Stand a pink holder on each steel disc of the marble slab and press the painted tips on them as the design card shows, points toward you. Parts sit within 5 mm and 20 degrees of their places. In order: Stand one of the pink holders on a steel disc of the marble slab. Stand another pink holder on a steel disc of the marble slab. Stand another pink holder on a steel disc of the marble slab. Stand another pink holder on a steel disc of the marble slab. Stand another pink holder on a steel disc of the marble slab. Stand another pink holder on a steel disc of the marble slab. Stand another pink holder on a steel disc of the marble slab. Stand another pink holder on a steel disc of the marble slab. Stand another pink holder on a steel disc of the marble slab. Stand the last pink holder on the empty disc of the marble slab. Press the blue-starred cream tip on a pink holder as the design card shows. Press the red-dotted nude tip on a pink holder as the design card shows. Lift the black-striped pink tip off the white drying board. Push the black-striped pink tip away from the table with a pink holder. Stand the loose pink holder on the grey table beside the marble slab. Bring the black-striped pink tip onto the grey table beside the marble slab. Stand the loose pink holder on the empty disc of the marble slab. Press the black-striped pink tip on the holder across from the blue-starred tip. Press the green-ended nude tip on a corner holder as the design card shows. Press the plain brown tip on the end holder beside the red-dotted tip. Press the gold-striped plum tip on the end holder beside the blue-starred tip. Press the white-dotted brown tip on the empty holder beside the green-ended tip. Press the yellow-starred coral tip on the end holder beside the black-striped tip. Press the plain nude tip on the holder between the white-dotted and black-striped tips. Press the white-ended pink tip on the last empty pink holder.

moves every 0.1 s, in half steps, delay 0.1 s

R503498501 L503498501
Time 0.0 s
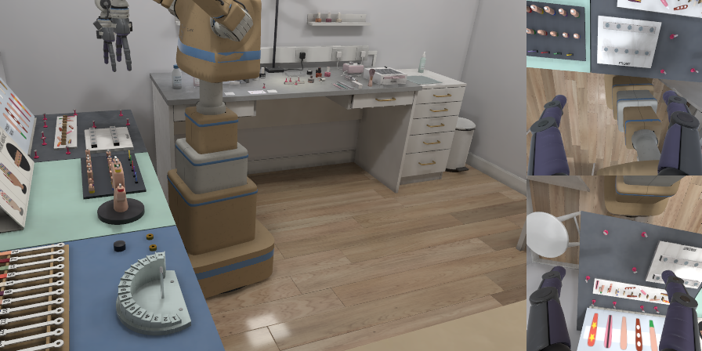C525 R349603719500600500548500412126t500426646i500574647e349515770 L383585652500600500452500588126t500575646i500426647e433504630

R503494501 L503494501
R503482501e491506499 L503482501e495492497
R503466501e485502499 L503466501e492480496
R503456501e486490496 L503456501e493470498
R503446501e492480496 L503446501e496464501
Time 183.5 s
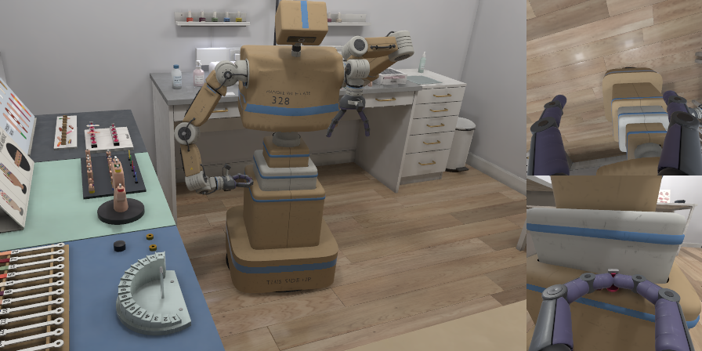C525 R498725718591505542542500409000t500491630i500506631e429664698 L584639648500600500402500483126t500575646i500426647e626564681

R498498507500502500500
R498498507500504500500
R498498507500504500500
R498498507500504500500
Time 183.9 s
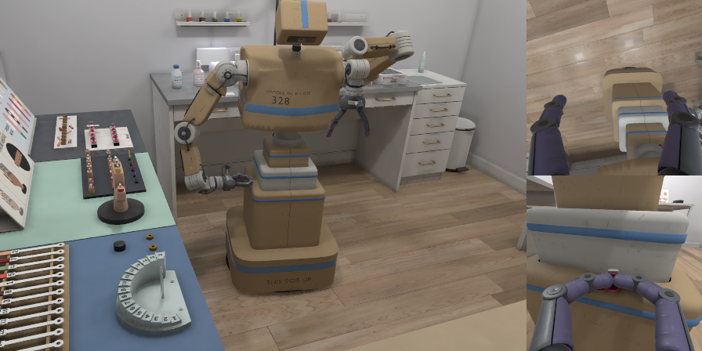C525 R497725719591505540540500408000t500491630i500506631e429664699 L584639649500600500402500483126t500575646i500426647e626564681

R498498507500504500500
R498496507500504500500
R498496507498504501500
R497498509498504501500
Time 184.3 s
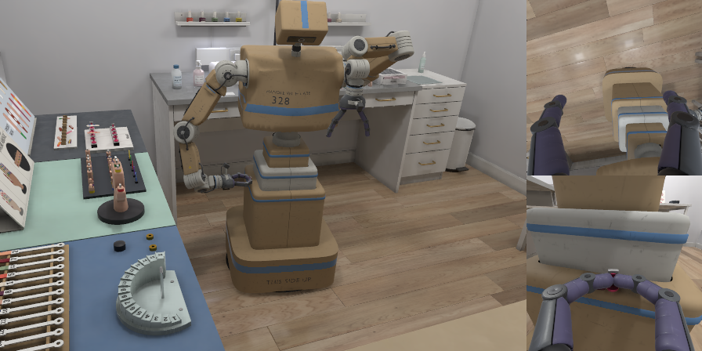C525 R497725720593505538538500407000t500491630i500506631e428664701 L584639648500600500402500483126t500575646i500426647e626564681

R497498509500504500500
R498498507500506500500
R498498507
R498498507500504500500
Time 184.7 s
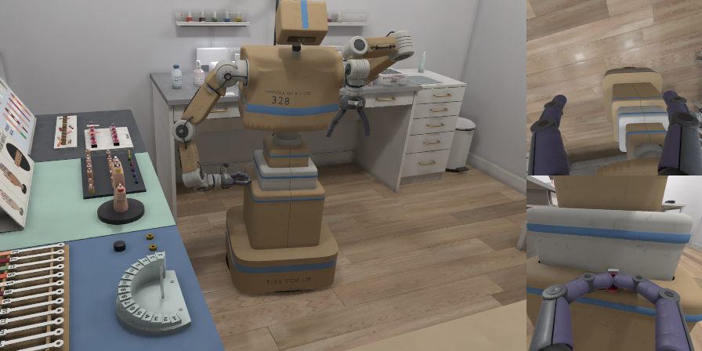C525 R496725722594505534534500406000t500491630i500506631e426664704 L584639648500600500402500483126t500575646i500426647e626564681

R499498509500504500500
R499498509500504500500
R498496507500504500500
R498498507500504500500
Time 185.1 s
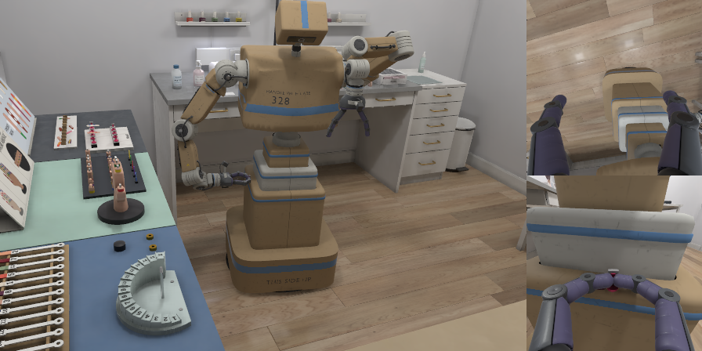C525 R496725723595505532532500405000t500491630i500506631e426664706 L584639649500600500402500483126t500575646i500426647e626564681

R499498509500504500500
R499498509500504500500
R498498507500504500500
R498498507501504502500
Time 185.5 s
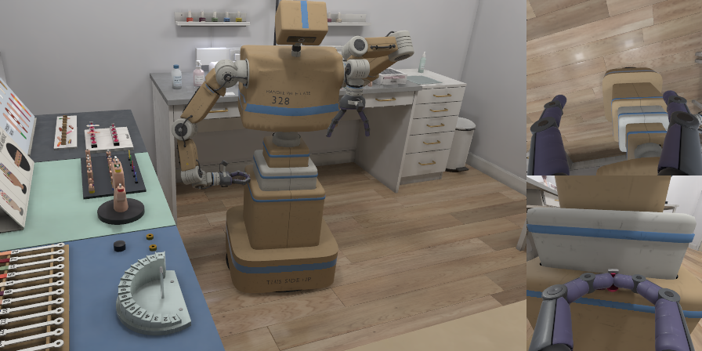C525 R495725724596505529529500404000t500491630i500506631e425663708 L584639648500600500402500483126t500575646i500426647e626564681

R498498507500504500500
R499498509498504501500
R499498509498504501500
R499496509500504500500
